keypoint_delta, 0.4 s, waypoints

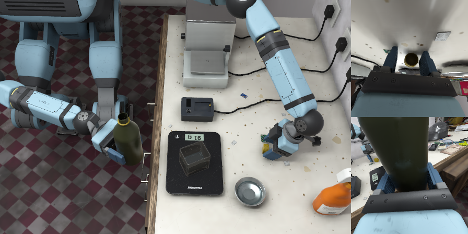R -131 860 511, 82 -6 -56, -56 0 -83, 70. L 303 936 561, -40 91 8, -20 0 -98, 52. Camera 1670, 0 81 59, 100 0 0

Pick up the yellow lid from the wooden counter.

R500499500497500496503500505 L449489511591521482592520482
